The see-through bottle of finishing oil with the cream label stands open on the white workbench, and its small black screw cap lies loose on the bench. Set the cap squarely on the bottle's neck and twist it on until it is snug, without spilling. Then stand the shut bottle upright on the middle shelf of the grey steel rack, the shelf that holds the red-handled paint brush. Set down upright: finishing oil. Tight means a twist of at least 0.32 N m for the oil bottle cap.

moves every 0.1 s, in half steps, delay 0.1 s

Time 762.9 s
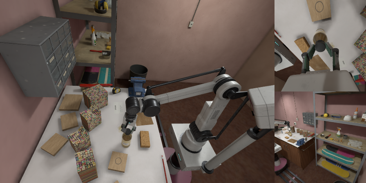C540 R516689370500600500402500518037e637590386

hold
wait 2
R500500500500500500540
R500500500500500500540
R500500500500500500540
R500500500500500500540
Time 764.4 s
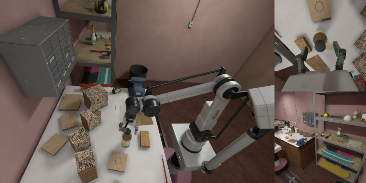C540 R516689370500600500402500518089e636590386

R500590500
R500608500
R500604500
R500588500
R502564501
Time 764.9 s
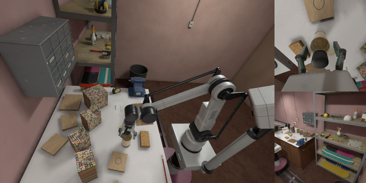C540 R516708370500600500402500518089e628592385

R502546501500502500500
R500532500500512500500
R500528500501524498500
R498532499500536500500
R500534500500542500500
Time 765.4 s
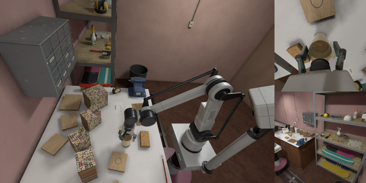C540 R516712370500600500404500527089e626592385

R498538499500546500500
R498538499500548500500
R498538499500546500500
R498538499500542500500
R497538500500536500500
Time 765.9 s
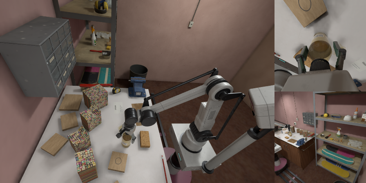C540 R517712370500600500416500554089e626592385

R497538500501528498500
R496538499500518500500
hold
hold
hold
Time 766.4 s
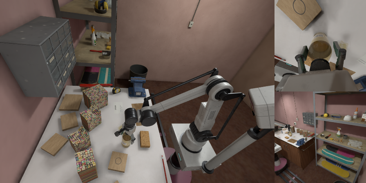C540 R517712370500600500423500563089e626592385

hold
R498514499
R498494499
R497486498498506503500
R497484498491508508500
R498484499483512518500
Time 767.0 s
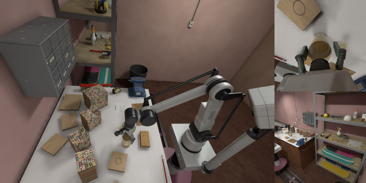C540 R516711369498600498424500565089e628592385

R500486500477514525500
R502490501472516532500
R503492502471518536500
R503496502471518536500
R502498501471518536500
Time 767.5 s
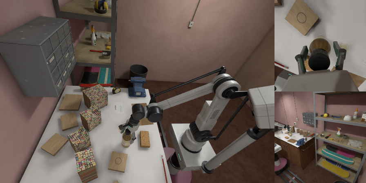C540 R516709370477596482432497573089e640589388

R500504500470518535500
R498510499469518536500
R495516496469518536500
R491520495469518536500
R491522495471518536500
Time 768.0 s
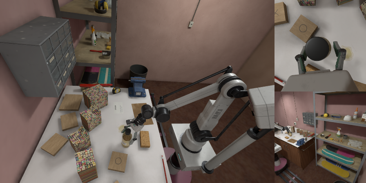C540 R516711369452582468442498582089e645589389

R491522495473518534500
R492518497478516528500
R494514498481512521500
hold
hold
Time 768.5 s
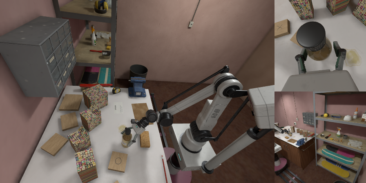C540 R514714368435566462451501587089e640589389

R500502500498502503500
hold
hold
hold
R500500500500500500471
hold
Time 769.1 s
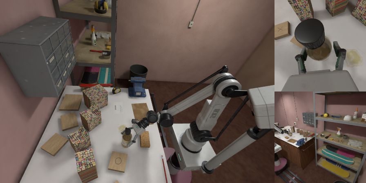C540 R514714368434564462451502587089e639589390

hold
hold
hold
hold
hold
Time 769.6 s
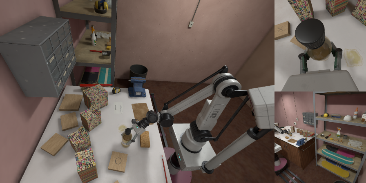C540 R514714368434564462451502587063e639589390

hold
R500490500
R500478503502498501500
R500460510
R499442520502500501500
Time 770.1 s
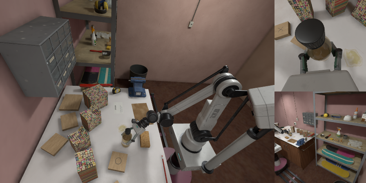C540 R514712369434565462451501587065e642589389

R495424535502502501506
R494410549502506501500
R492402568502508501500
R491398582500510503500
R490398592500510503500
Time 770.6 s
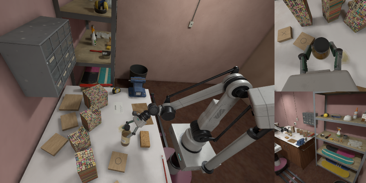C540 R513696377433565464453500588065e659588389

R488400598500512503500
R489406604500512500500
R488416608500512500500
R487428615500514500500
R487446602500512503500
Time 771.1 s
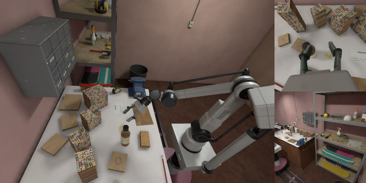C540 R511677397431565469460500591061e666588386

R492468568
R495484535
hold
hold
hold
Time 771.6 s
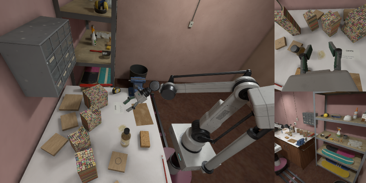C540 R510672408429564472464500593061e666588386

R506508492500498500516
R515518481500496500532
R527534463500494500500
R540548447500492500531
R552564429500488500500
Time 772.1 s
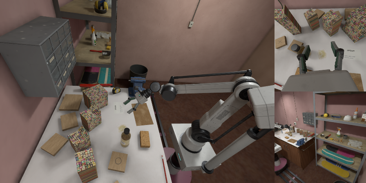C540 R511674406429564471462500593082e667588386

R560576418500486500500
R562580406500484500500
R559580404498486499500
R548576408500488497500
R532568418
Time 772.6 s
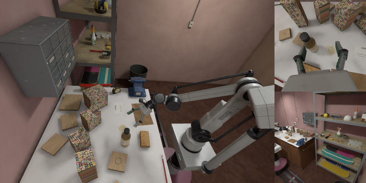C540 R523690388432564465454500589100e671589386

R517554437
R508540458500496500500
R502524476
hold
hold
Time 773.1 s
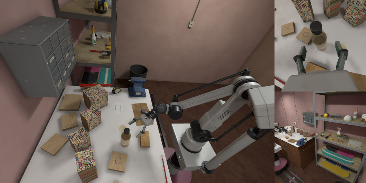C540 R526699377433564463451500587100e667588388

hold
hold
R492508497500500500495
R483516492500500500490
R470532483
R457544476
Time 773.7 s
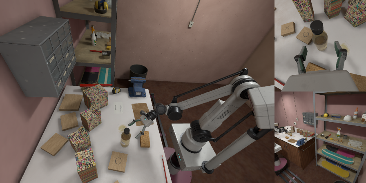C540 R525701376433564462451500587090e662588388

R450554470
R447556470
R451550471
R460542476501500498497
R472530483
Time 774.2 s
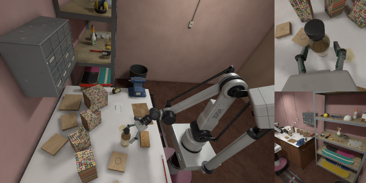C540 R515711371433564462451500587090e642589390

R483518489
R491510495
hold
hold
hold
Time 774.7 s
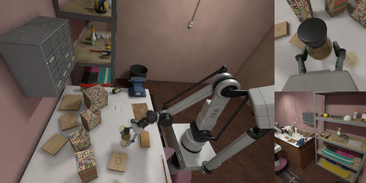C540 R512714369433564463451500587087e638590390

hold
R500500500500500500471
hold
hold
hold
hold
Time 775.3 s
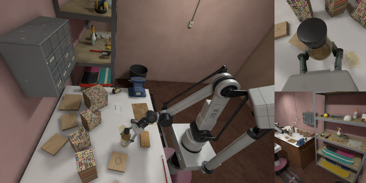C540 R512714369433564463451500587065e638590390

hold
R500500500500500500494
hold
hold
hold
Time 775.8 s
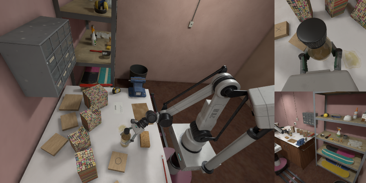C540 R512714369433564463451500587063e638590390

hold
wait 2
R500488500
R500476503
R498456512497502500500
R498438522
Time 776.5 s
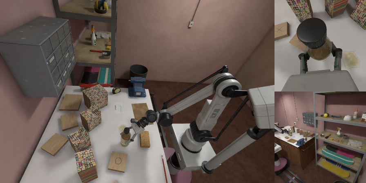C540 R512712369433565463451500587063e639589390

R496418540499506502500
R496402556499508502500
R494394575500510500500
R492392591500510500500
R490392599499512502500
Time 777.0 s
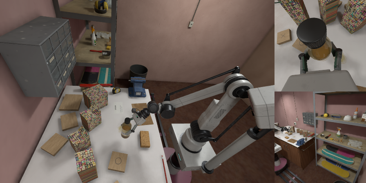C540 R511693381432565465455501589063e658588389

R489396607500512503500
R490404612500514503500
R489416619502514501500
R489430627500514500500
R487444635500512500500
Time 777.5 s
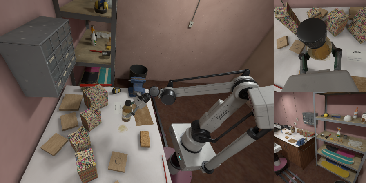C540 R509676401429564471462500593063e665588387

R486458642500512500500
R485468647500514500500
R486474650502514501500
R484478651502514501500
R486480652500514500500
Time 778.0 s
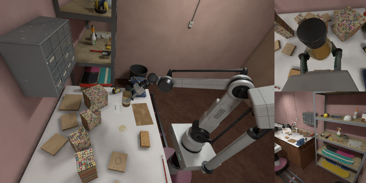C540 R506668430427564477470501595063e659588388

R486480652500512500500
R486480652500512500500
R486480650502512501500
R486480652502514501500
R487480651502514501500
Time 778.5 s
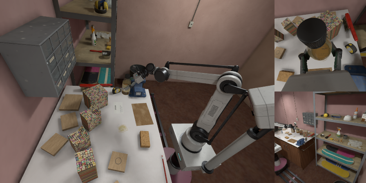C540 R503663463425564483479501598063e646589398

R487480648500514500500
R487480641500512500500
R489482627500512500500
R491484608502510501500
R492488581502508501500
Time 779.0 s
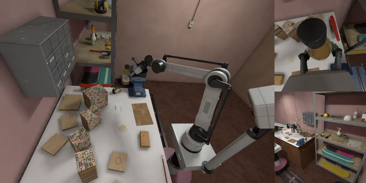C540 R500660490424564489487501599063e636592409

R495492557
R497494533500504500500
hold
R501498506
hold
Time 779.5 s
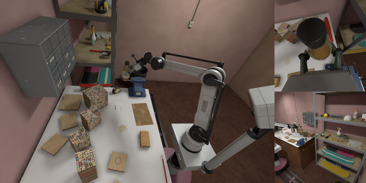C540 R500659497424564491489501599063e634593413

hold
R500500500 B500499500
B500494500
B500488500
B500482500
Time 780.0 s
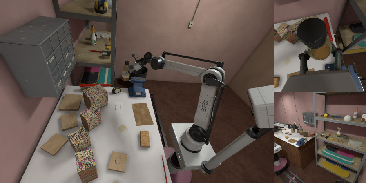C540 R499659500424564492490500599063e634593415

B500476500
B500469500
B500464500
B500459500
B500454500
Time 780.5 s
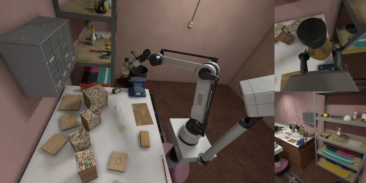C540 R498659517424564492489500599063e632593433

B500449500
B500445500
B500441500
B500438500
B500435500
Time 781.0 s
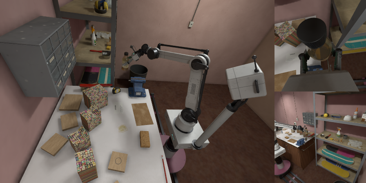C540 R494659549424564492490501599063e629593464

B500432500
B500430501
B500429501
B500429500
B500428500
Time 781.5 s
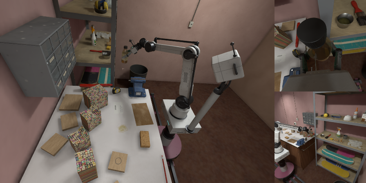C540 R490659587424564491489501599063e625593502

B500428500
B500429500
B500431500
B500433500
B500435500
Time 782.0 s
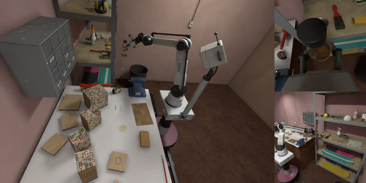C540 R486659626424564491489501599063e621593541

B500438500
B500441500
B500445500
B500449500
B500454500
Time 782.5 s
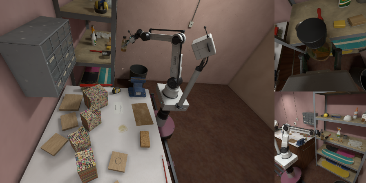C540 R483659657424564491489501599063e617593573

B500459500
B500464500
B500469500
B500475500
B500482500
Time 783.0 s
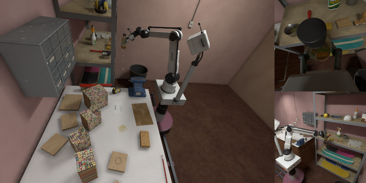C540 R481659675424564491489501599063e615593589

B500488500
B500494500
hold
hold
R488498498
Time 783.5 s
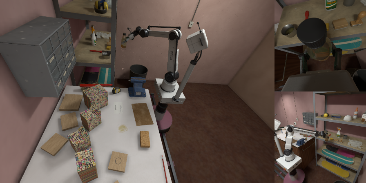C540 R481659679424564491489501599063e615593595

R474500497
R448500494
R425500491
R402498488
R383498486
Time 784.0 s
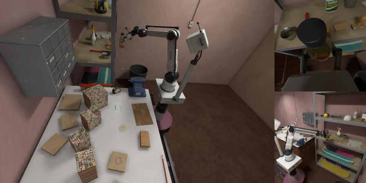C540 R470659678424564491489501599063e609595598

R372498485
R367500484
R364500484
R364500484
R364498484
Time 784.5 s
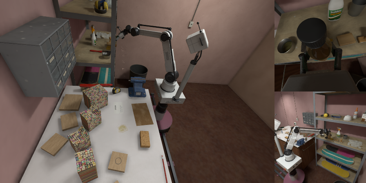C540 R444659675424564491489501599063e593603605

R364500484
R367500484502500501500
R373504486
R386514486
R405526488
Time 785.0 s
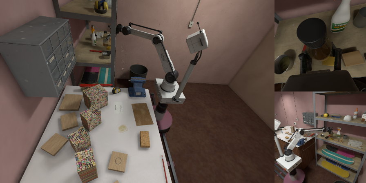C540 R418660672424565491489500599063e574617610

R428536491
R453540495
R471538498
R484530498
R493518499
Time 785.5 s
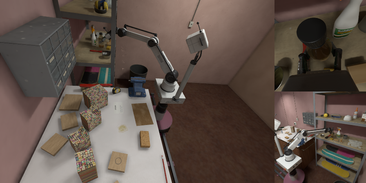C540 R407667671424564492489500599063e566625612

hold
hold
hold
R500500500
R501504498
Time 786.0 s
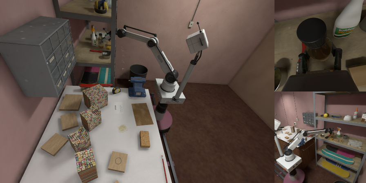C540 R407668671424564492489500599063e566625613

R501510498
R500512500
R500514500
R500514500
R500514500
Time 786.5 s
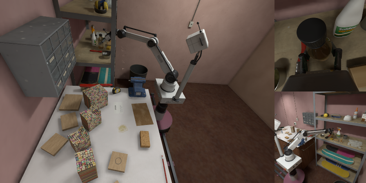C540 R407671671424564492489500599063e566625613

R502514501
R502514501
R502514501
R501514498
R500500500
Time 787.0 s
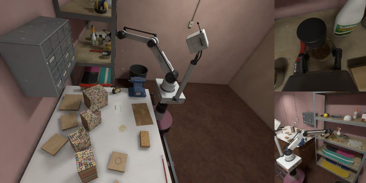C540 R407672671423564492489500599063e566625613

hold
hold
hold
hold
hold
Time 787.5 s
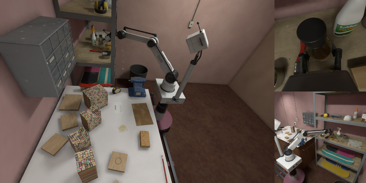C540 R407672671424564492489500599063e566625613

R499500502500500500526
hold
hold
hold
hold
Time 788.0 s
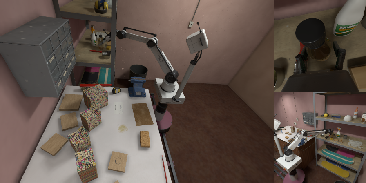C540 R407672671424564492489500599089e565626613

hold
R506498499
R514496501
R532490502
R550482504
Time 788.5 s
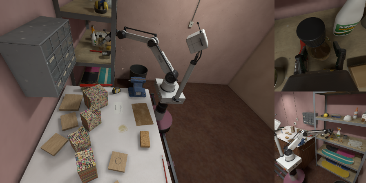C540 R409672672424564492489500599089e567624612

R571476508
R592470510
R608466512
R618464512
R624462512
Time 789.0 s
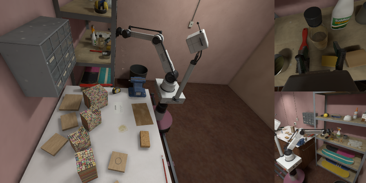C540 R427666673424564492489500599089e581611609

R630462514
R627464511
R618468512
R597474510
R573480507
